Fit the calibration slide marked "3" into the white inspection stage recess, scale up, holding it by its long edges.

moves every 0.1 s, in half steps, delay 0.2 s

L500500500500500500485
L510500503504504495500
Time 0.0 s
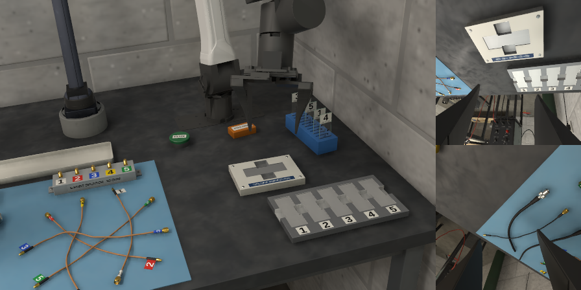C530 R368603394513592462547527584075 L518604435491588453598501482075

L523500507509510488500
L538496514515522481500
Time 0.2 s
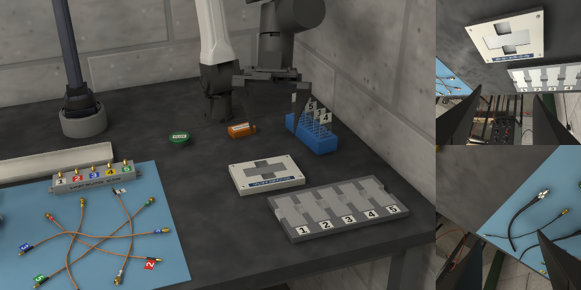C530 R368603394513592462547527584075 L518604435491588453598501482061

L549494518522532473500
L556492520524538469500
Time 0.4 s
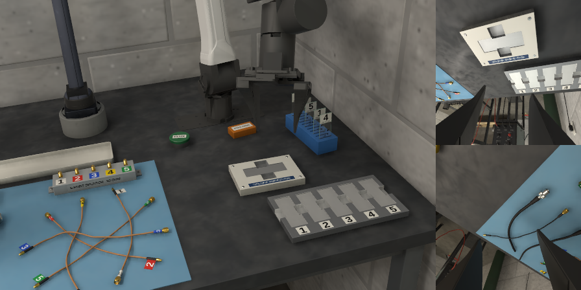C530 R368603394513592462547527584075 L521604436493590457597497477060

L559490521527542469500
L556486520529542472500
